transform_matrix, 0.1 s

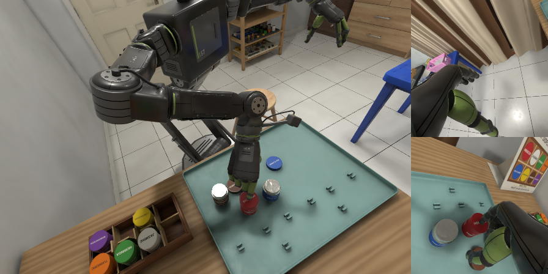R 479 -335 77, 1 -1 -100, 40 -92 2, 38, tips 15 10 124, 14 84 125, 6 43 75, -10 41 65, -21 39 59. L 435 282 209, 0 0 -100, -100 0 0, 96, tips 15 12 123, 21 -106 124, 4 -106 125, -13 -107 122, -28 -104 102. Base. Camera 607 -566 570, -52 45 -73, 77 62 -17
right matrix: 0.918 0.397 0.015 0.479 0.397 -0.918 -0.011 -0.335 0.009 0.016 -1.000 0.077; gripper: 0.038; thumb: 0.015 0.010 0.124; index: 0.014 0.084 0.125; middle: 0.006 0.043 0.075; ring: -0.010 0.041 0.065; little: -0.021 0.039 0.059
left matrix: 0.000 -1.000 0.000 0.435 -1.000 0.000 -0.002 0.282 0.002 0.000 -1.000 0.209; gripper: 0.096; thumb: 0.015 0.012 0.123; index: 0.021 -0.106 0.124; middle: 0.004 -0.106 0.125; ring: -0.013 -0.107 0.122; little: -0.028 -0.104 0.102
base: 0.000 0.000 0.000

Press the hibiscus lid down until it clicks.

right matrix: 0.917 0.398 -0.006 0.479 0.398 -0.917 0.007 -0.340 -0.003 -0.009 -1.000 0.081; index: 0.015 0.083 0.125; middle: 0.006 0.043 0.074
left matrix: 0.000 -1.000 -0.003 0.437 -1.000 0.000 -0.002 0.281 0.002 0.003 -1.000 0.208
